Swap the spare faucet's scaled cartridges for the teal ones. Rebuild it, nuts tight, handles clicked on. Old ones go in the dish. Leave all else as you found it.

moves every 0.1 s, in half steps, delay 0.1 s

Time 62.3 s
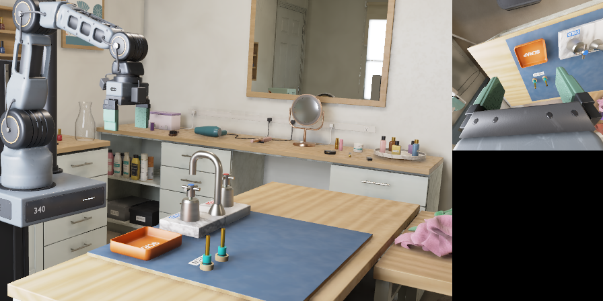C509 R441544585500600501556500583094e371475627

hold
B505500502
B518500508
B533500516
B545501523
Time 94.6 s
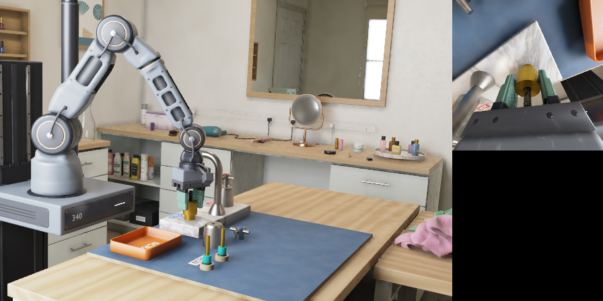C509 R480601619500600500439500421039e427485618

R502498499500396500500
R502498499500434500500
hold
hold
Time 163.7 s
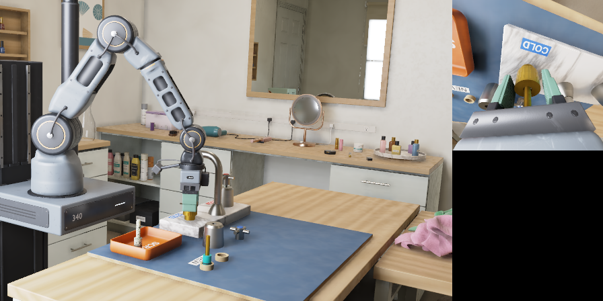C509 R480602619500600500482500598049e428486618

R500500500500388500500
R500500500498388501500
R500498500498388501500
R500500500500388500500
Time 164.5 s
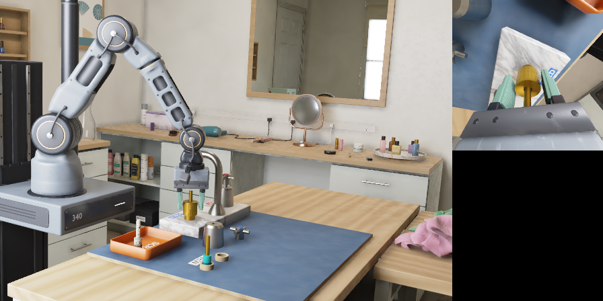C509 R480602618500600500404500472047e428486618

R500500500500388500500
R500500500500388500500
R500500500500390500500
R500500500500394500460
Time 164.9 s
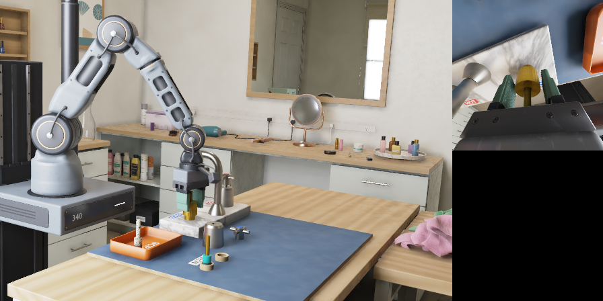C509 R480602619500600500456500410047e428486618

R500500500500434500460
R500500500500482500460
R500500500500542500500
R500500500500588500460
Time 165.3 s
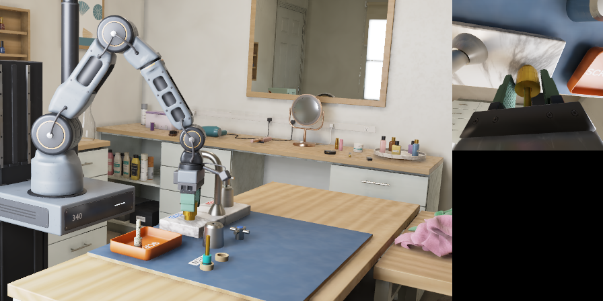C509 R480602619500600500471500404040e428486618

R500500500500608500490
R500500500500612500490
R500500500500612500490
R500500500500610500500
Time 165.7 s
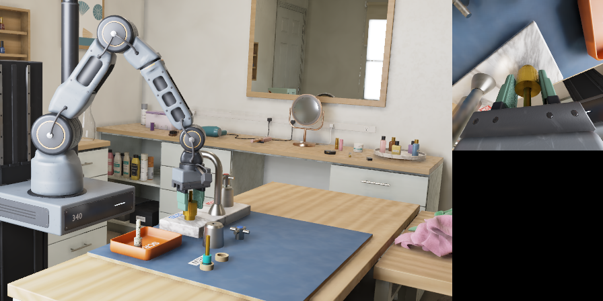C509 R480602618500600500410500457039e428486618

R500500500500610500500
R500500500500614500500
R500500500500612500500
R500500500499610498500
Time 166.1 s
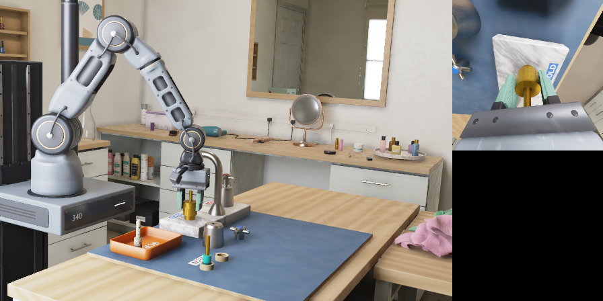C509 R480602618500600500407500537039e428486618

R500500500499612498500
R500500500499612498500
R502500499499612498500
R502500499499610498500
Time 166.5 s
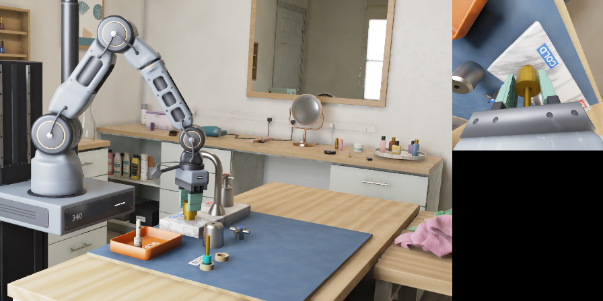C509 R479602619499600500465500594039e428486618

R502500499499612498500
R502500499499604498500
R502500499499566498500
R502500499500522500500
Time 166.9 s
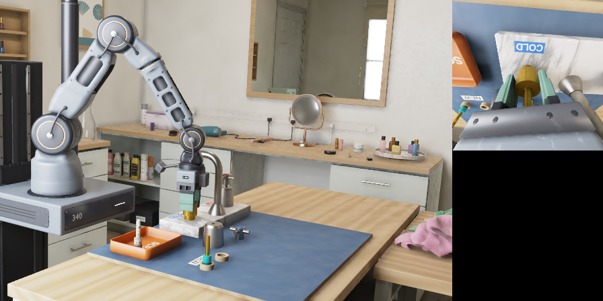C509 R479602619500600500533500594039e428486618

hold
hold
R502500499500500500510
R502500499500494500508
R502500499500454500500
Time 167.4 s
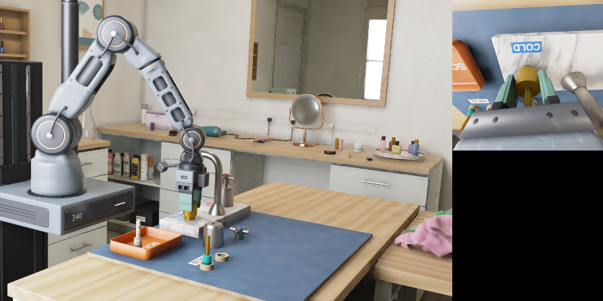C509 R479602619500600500535500594039e428486618

R502500499500412500500
R500500500500390500500
R498500501500388500500
R500498500500388500500
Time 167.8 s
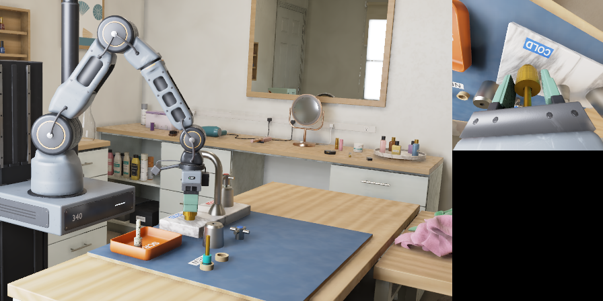C509 R480602619500600500472500596047e428486618

R500500500498388501500
R500500500498388501500
R500500500500388500500
R499500498500388500500
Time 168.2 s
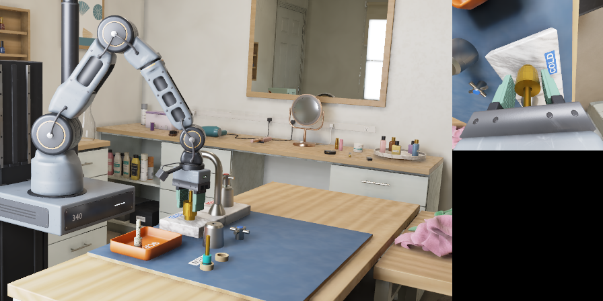C509 R480602619500600500410500543047e428486618

R499500498500388500500
R500500500500388500500
R500500500500390500500
R500500500500390500500
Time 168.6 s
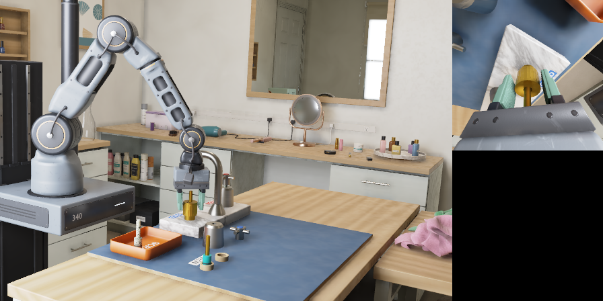C509 R480602619500600500407500462047e428486618

R500500500500388500500
R500500500498388501500
R500500500498396501460
R500500500500434500460
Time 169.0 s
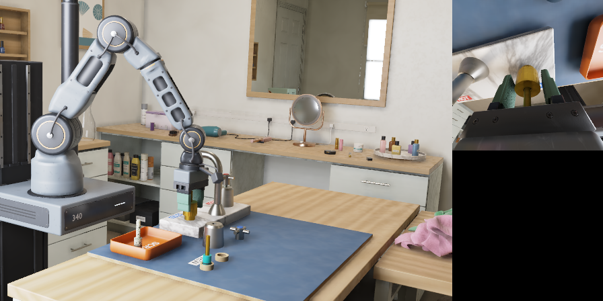C509 R480602619500600500465500406047e428486618

R500500500502484499460
R500500500500542500500
R500500500500588500500
R500500500500606500460
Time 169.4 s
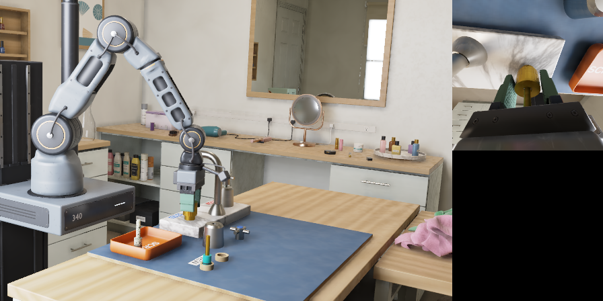C509 R480602619500600500462500408040e428486618

R500500500500610500500
R500500500500612500500
R500500500500612500500
R500500500499612498500
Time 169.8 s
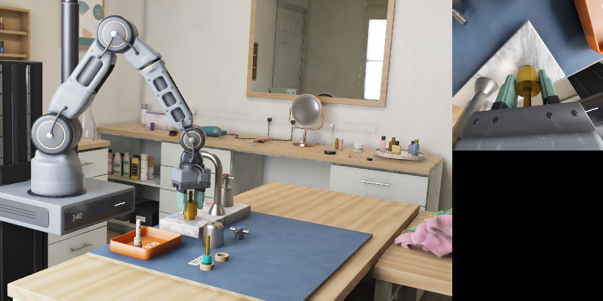C509 R480602619500600500406500466039e428486618

R500500500499612498500
R500500500501612498500
R500500500501612498500
R500500500499612498500
